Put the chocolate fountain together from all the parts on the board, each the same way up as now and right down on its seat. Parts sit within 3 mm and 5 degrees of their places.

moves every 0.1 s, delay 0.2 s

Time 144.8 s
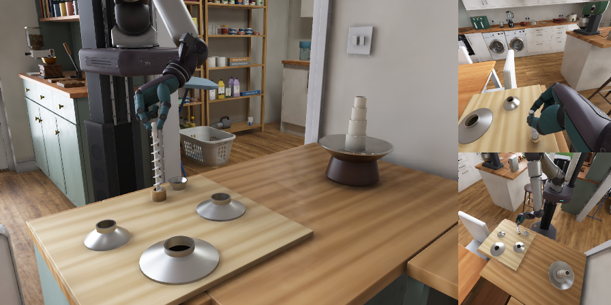C518 R456554453514577438402500478000t515536624i516558625m507544571r490540563l479539556e437438498

R500468501t501508497m500500497r500500497l500500498e489477517
R507467503499499500500i501492497m500500497l500501498e493478519
R519468506500498500500t501508498m500500497r500501498l500501498
R531470510500494500500i501493498m500500497
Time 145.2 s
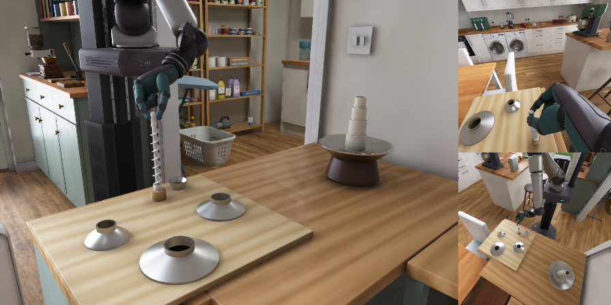C518 R456546453514577438402500478000t515536624i516558625m507544567r491540559l479539553e433431503

R541473513500488500500m500501498r499501499l500501499
R548476516500484500500
R554477519500483500500r499502499
R558478520500484500500
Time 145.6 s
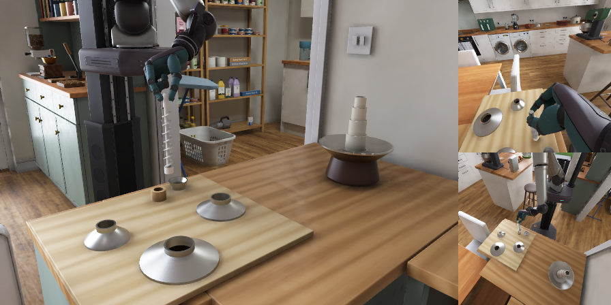C518 R467536456519577439405500470001t515536624i516559626m507545564r490541557l478541552e435426509

R560478520500485500500r500501500
R560477520500485500500
R561476520500485499500e513498507
R560476519499485499500
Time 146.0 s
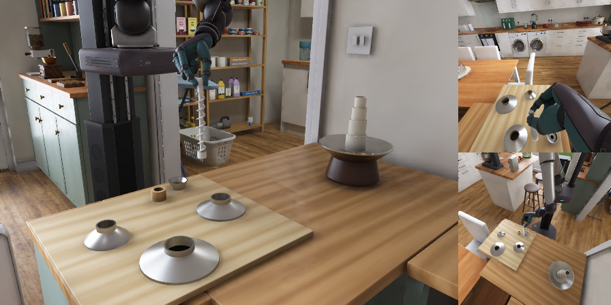C518 R487529462530578444412500453001t515536624i516559626m507545564r490543557l478541552e440423514

R560476519500485499500
R560475519500485500500
R560474519500485500500
R559474519500484500500
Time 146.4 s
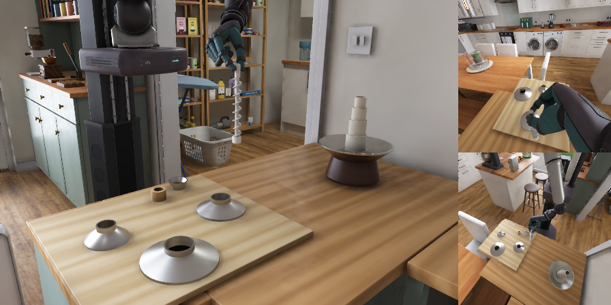C518 R508521469539577450421500439001t515536624i516559626m507545564r490543557l478541552e445423516

R559474519500484499500
R559473519500485499500
R559472519499485499500
R558471519499485499500e518508501
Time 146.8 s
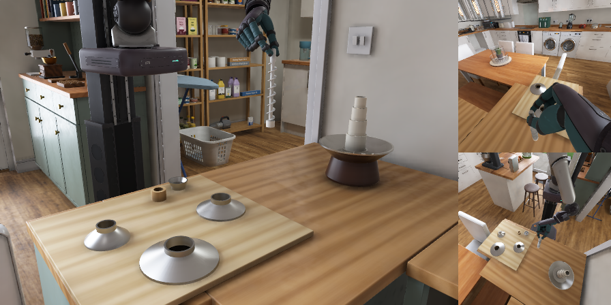C518 R528513475547578458433500425001t515536624i516559626m507545564r490543557l478541552e450424518

R558471519500485500500
R557471518500485500500
R558470517500485499500
R557470517500485499500
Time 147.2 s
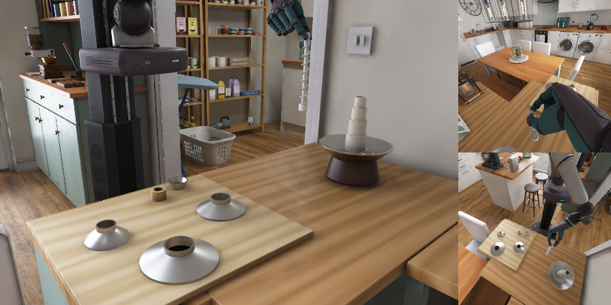C518 R549504482553578466447500415001t515536624i516559626m507545564r490543557l478541552e456426518

R557469518500484499500
R554472517500484499500
R547476514500484499500
R539484511499487499500
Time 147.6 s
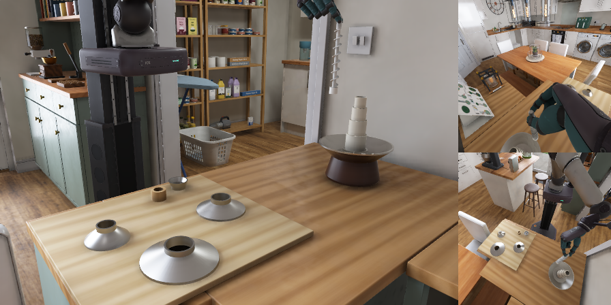C518 R569494488559578477463500407001t515536624i516559626m507545564r490543557l478541552e464430519

R531491509499491499500
R521500507
R512507504500498500500
R504510502
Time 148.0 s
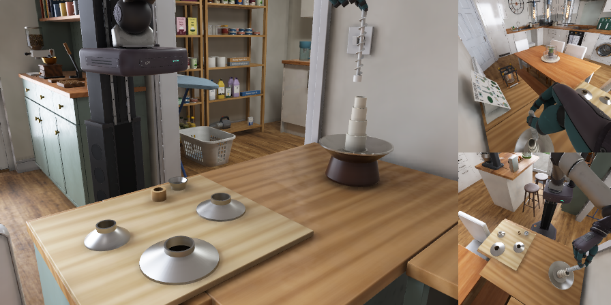C518 R583489492562577485476500403001t515536624i516559626m507545564r490543557l478541552e469434520

hold
R498503500500499499500
hold
R498499500
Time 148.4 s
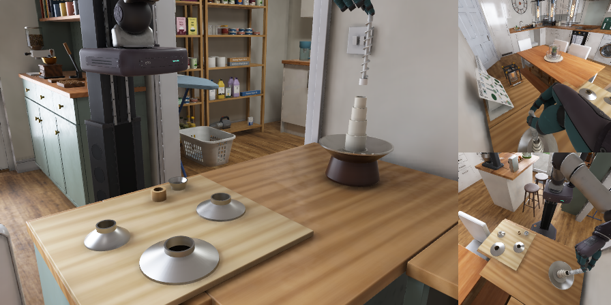C518 R585492493562577485477500403001t515536624i516559626m507545564r490543557l478541552e471436520

hold
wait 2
R497498499
hold
hold
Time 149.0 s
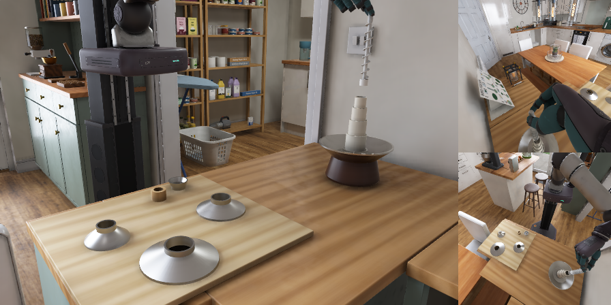C518 R585492493562577486478500402001t515536624i516559626m507545564r490543557l478541552e471435520

hold
R498499499
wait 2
R497506499
R496513500
R496517500
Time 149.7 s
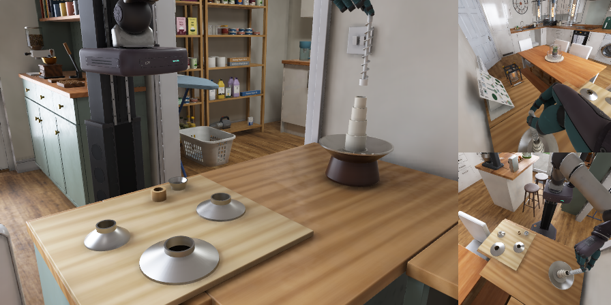C518 R585492493562577486478500402001t515536624i516559626m507545564r490543557l478541552e470435519

R496515500
R497510500
hold
Rt502507498
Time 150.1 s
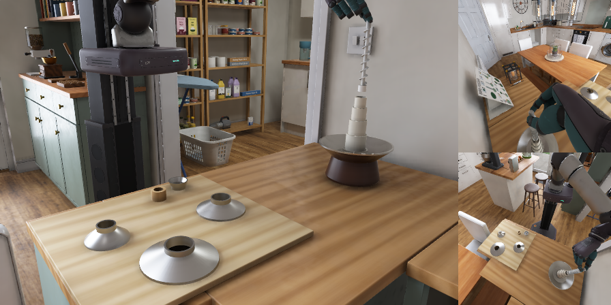C518 R584497493562577486478500402001t515536624i516559626m507545564r490543557l478541552e471436519

hold
hold
R498500501
R498502502
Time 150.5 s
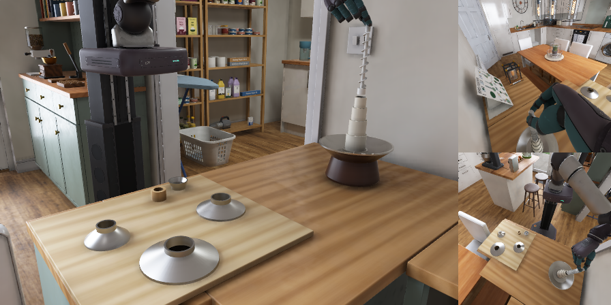C518 R584498493562577486478500402001t516536625i516559626m507545564r490543557l478541552e471437519

R498504502
R498505501
R499506500
R498506500
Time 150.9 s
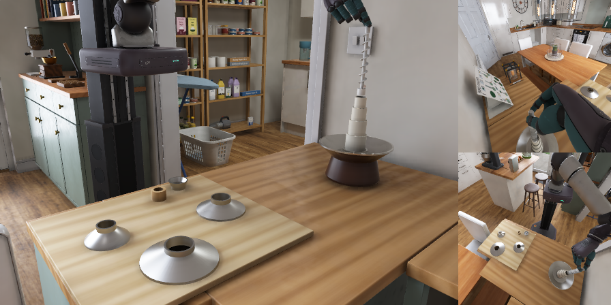C518 R584499493562577486478500402001t516536625i516559626m507545564r490543557l478541552e471437519

R498504500
hold
hold
Rt498507498
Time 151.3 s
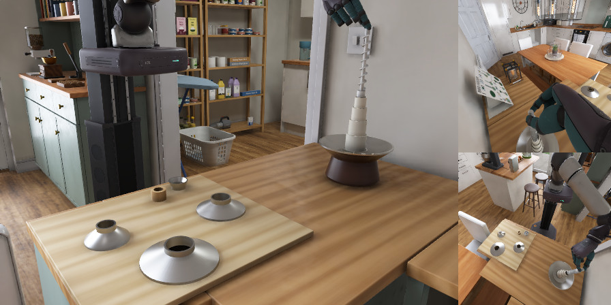C518 R584500493562577486478500402001t518536625i516558625m507545564r490543557l478541552e472437518

hold
hold
R499493500
R499484500
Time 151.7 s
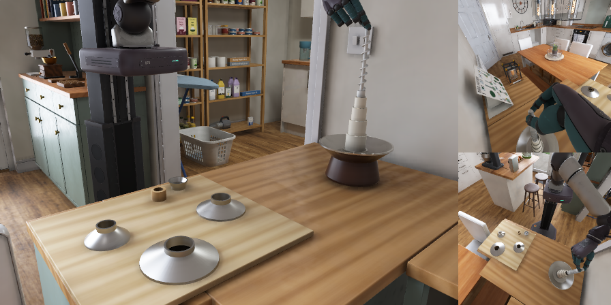C518 R584500493562577486478500402001t517536625i516558625m507545564r490543557l478541552e472437518

R499478500
R498476500
R497483500
R498490499
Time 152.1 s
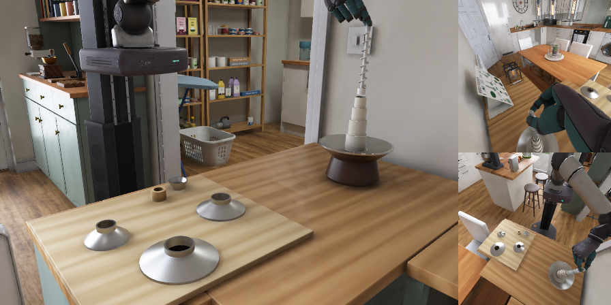C518 R584496493562577486478500402001t516536625i516558626m507545564r490543557l478541552e471436519

hold
hold
hold
hold
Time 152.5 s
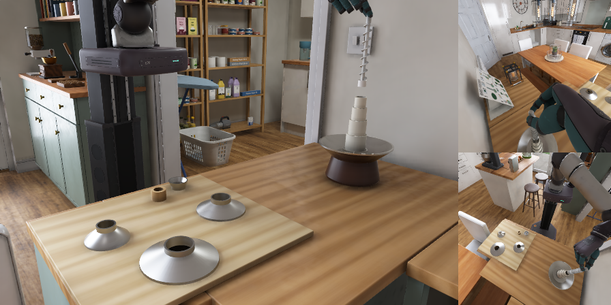C518 R584493493562577486478500402001t516536625i516558626m507545564r490543557l478541552e470435520

R498505500
R498512500
R499515500
R499513500
R498508500
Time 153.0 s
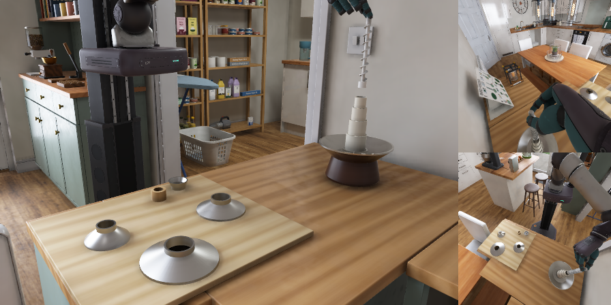C518 R584495493562577486478500402001t516536625i516558626m507545564r490543557l478541552e471436519

hold
hold
hold
hold
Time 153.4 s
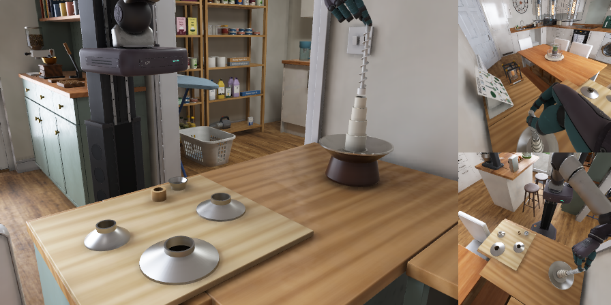C518 R584498493562577486478500402001t516536625i516558626m507545564r490543557l478541552e471436519

R499501501
R499503501
R499504501
R499505500
R498505500
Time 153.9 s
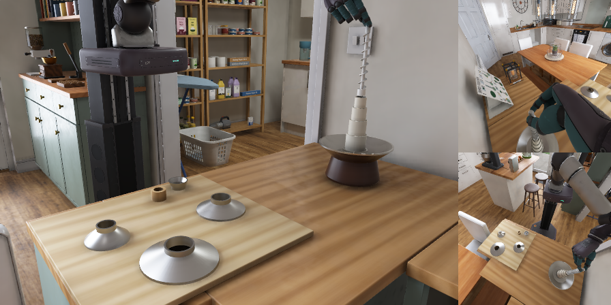C518 R584499493562577486478500402001t516536625i516558626m507545564r490543557l478541552e472437519

R498506500
hold
hold
hold
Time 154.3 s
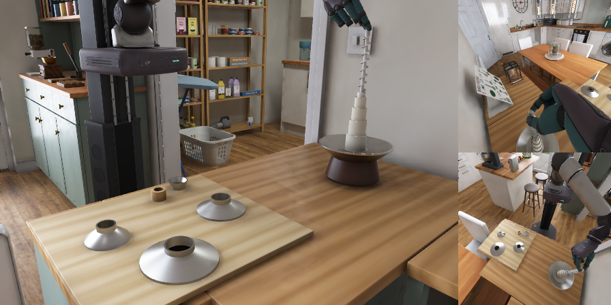C518 R584501493562577486478500402001t516536625i516558626m507545564r490543557l478541552e472438519

hold
R498503500t501516494i502484494m500499501r500500501l500500501
R498508500t503528488i505473487
R498512500t504536481i507465480
R499516500m500501499r500500499l501500499
R499522499
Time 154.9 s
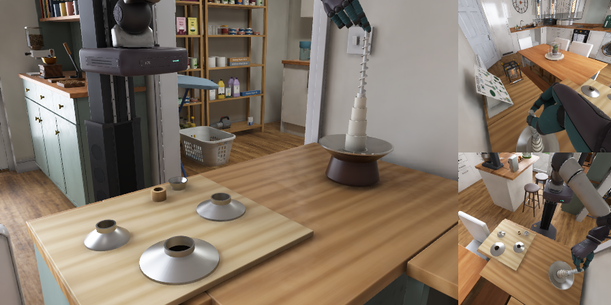C518 R584502494562577486478500402000t516537624i516558625m507544565r490542558l478541552e472438519

R499528499m500501498r500501498
R499534500l500501499e509516494
R499538500e510518493
R499542500
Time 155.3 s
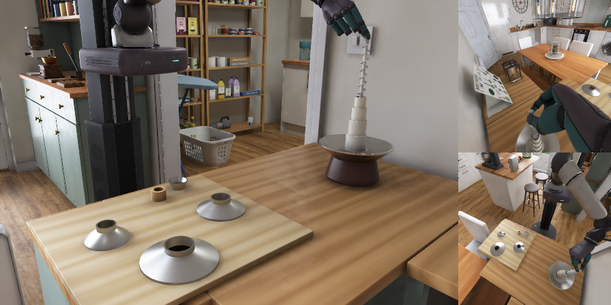C518 R584508493563577486478500403000t516538624i516558625m507545563r490543557l479541551e474441518

R498544500
R498546501
R498546501
R498546501
